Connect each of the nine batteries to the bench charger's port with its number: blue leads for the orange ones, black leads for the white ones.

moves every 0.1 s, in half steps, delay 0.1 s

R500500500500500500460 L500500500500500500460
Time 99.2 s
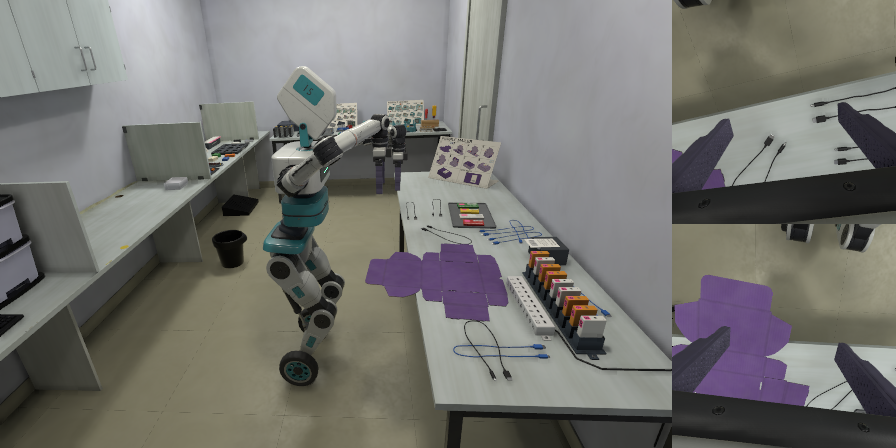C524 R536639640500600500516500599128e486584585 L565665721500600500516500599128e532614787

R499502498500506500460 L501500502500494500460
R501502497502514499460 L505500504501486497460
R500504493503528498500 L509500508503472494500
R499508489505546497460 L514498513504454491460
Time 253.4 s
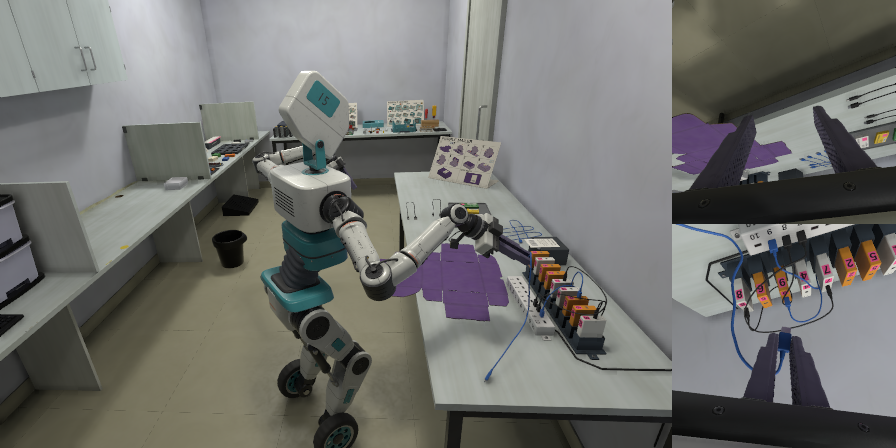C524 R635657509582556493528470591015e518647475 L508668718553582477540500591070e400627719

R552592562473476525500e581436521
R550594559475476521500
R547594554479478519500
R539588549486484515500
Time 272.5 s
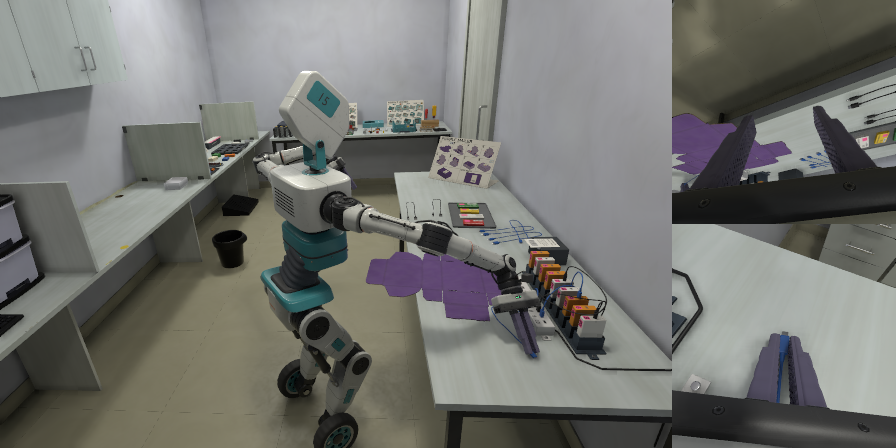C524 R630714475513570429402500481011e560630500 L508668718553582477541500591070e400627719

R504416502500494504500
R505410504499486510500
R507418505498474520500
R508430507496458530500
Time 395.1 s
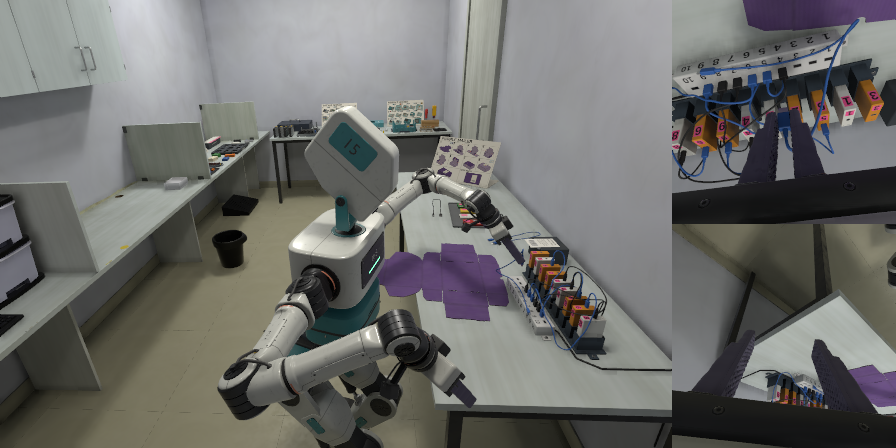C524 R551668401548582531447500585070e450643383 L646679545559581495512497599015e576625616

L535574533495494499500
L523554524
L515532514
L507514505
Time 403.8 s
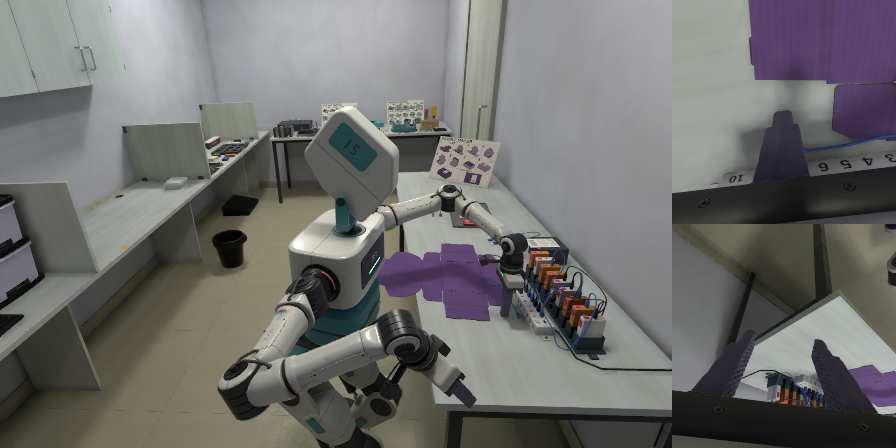C524 R551668401548582531447500585070e450643383 L627717523501600500509499600000e593633587

L470500504
L482500501
hold
hold
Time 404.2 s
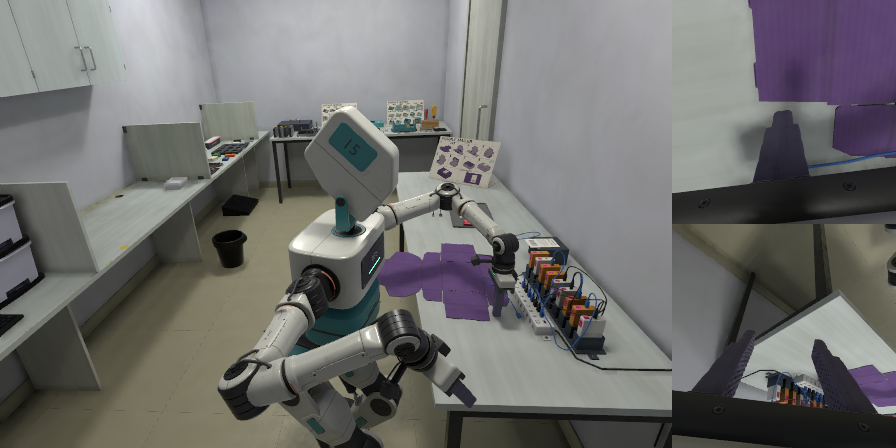C524 R551668401548582531447500585070e450643383 L621717523500600500509499600000e592633590

L500494500
L500484500500500500520
L500470500498498501500
L500462500497494499540
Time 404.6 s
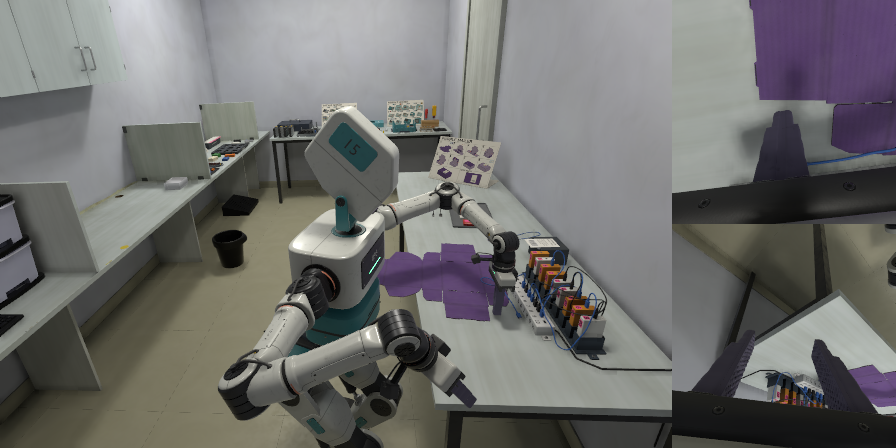C524 R551668401548582531447500585070e450643383 L621714523500600500508500600000e592632591

L505458501493480500500
L509460504489466501500
L515470505481450504500
L519480505475436505500e481502548
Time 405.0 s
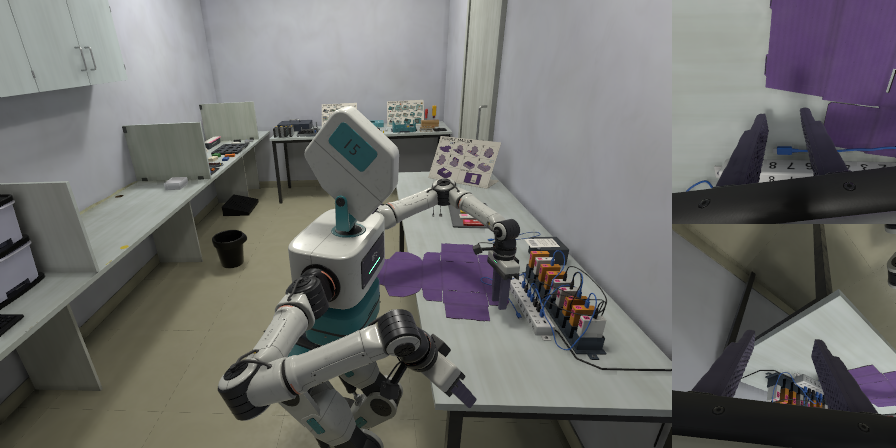C524 R551668401548582531447500585070e450643383 L623706524500600494489506599040e590630595

L522484506472428507500e477504552
L522486506471426510500
L522492506470426515500
L523494503470428520500
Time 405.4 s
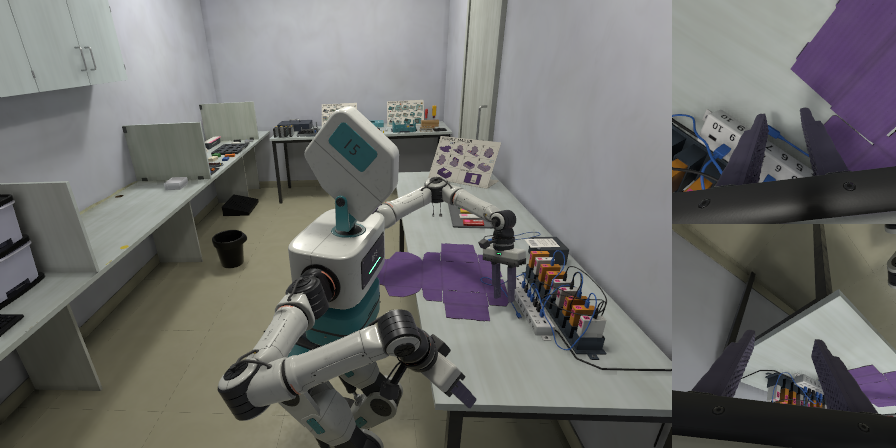C524 R551668401548582531447500585070e450643383 L628702525504595470433524570040e584632608

L525498499469430522500
L526502497468432525500
L528508496473442525500
L529510495477454520500e494510510
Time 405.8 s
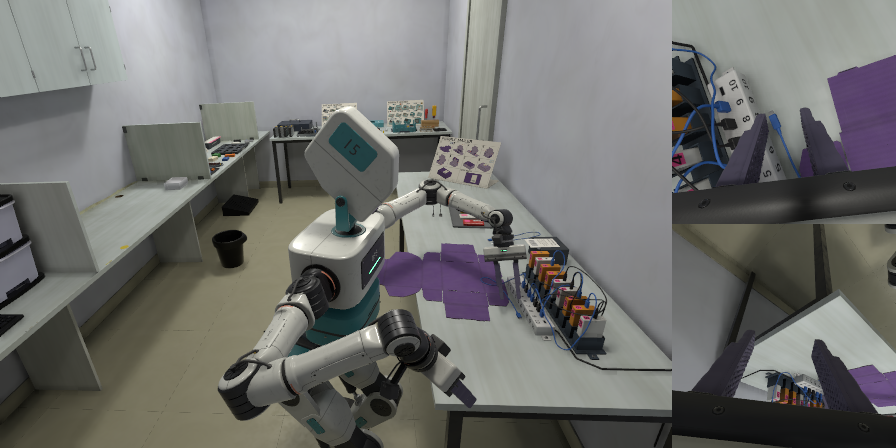C524 R551668401548582531447500585070e450643383 L633702525506589454406521528040e581636614

L525508495485470513500
L517506497492484507500
L508504498
hold
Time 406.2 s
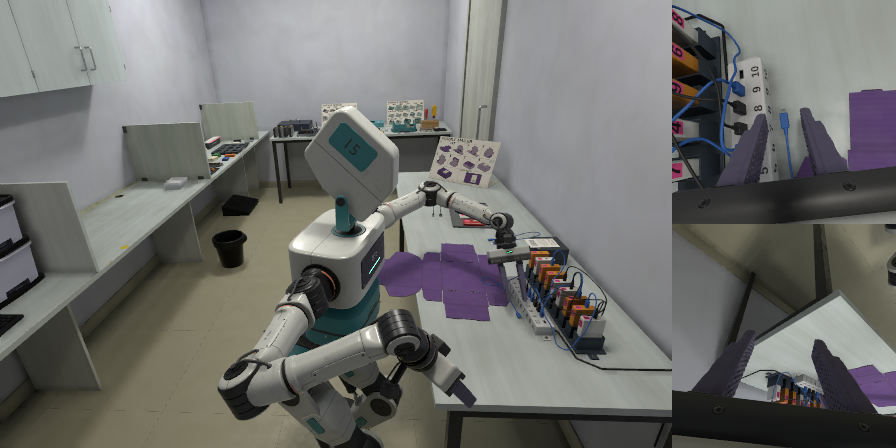C524 R551668401548582531447500585070e450643383 L638704524508584447401514507040e581638615

hold
L500500500500500500500
hold
L499502498500500500482
hold
L498504497
L499504494
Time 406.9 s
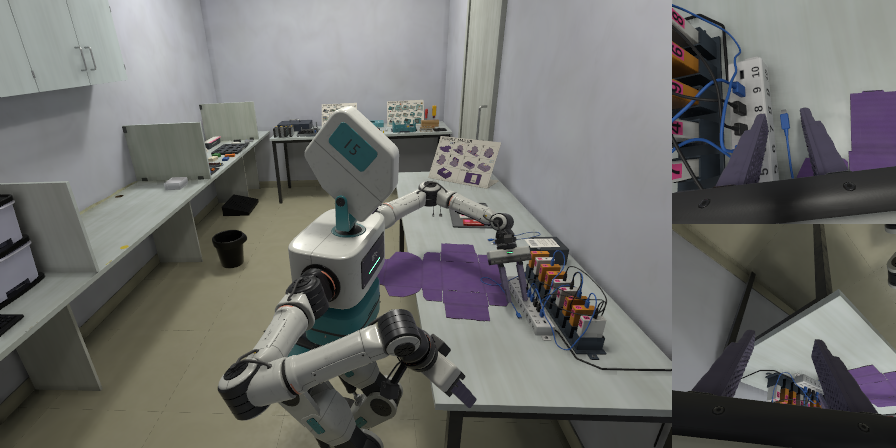C524 R551668401548582531447500585070e450643383 L638704524508584447401514507040e581638614

L499504494
L500504496
L500510496
L502518496498500501500
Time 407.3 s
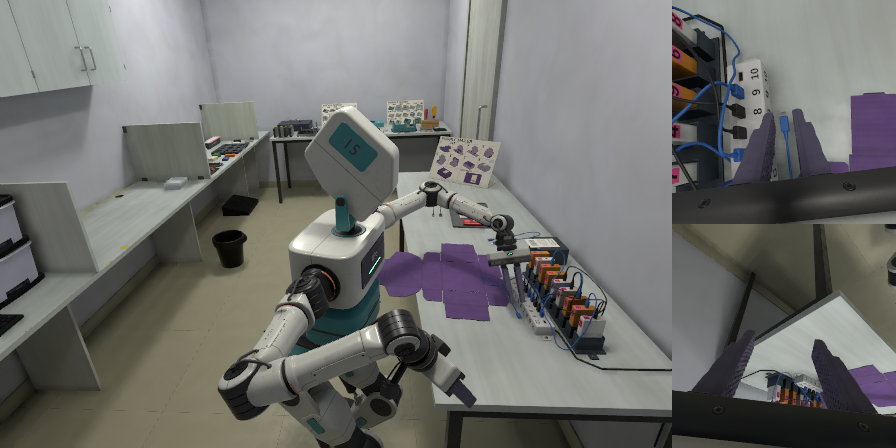C524 R551668401548582531447500585070e450643383 L637705523508584447401514507022e581638614

L505528497
L508536498
L506534499
L503526501
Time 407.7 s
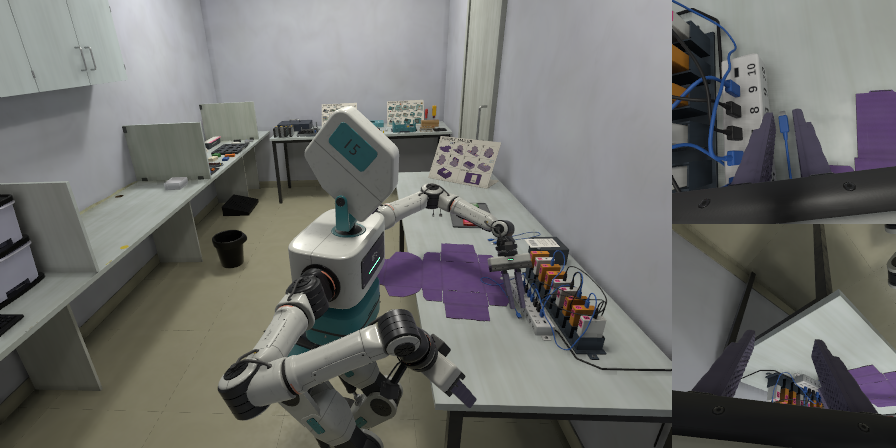C524 R551668401548582531447500585070e450643383 L638711522508584446401513507022e583640612

L501518502
L501516502
L501512502
L502504499
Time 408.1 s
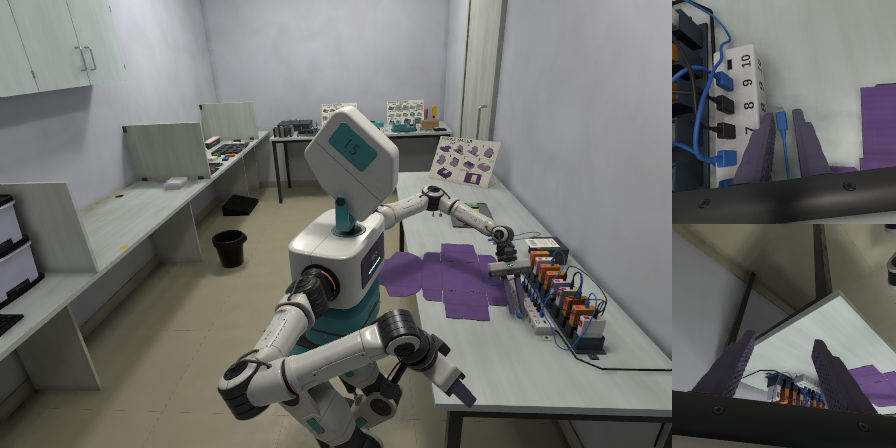C524 R551668401548582531447500585070e450643383 L639716522508584446401513507022e583642612

hold
hold
L502502499499500498478
hold
hold
